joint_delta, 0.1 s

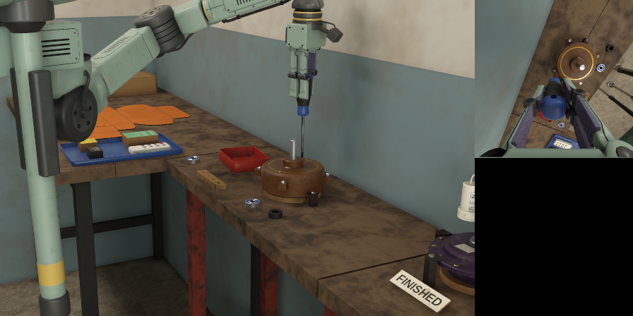R joints -21 109 74 80 74 109 22, 734 -197 1026, 1 2 -100, -100 -7 -2, 31. Torso joints 603. Base. Camera -400 -1068 1282, 69 66 -28, 69 -72 0

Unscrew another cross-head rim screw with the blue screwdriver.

R498497495507504498785491
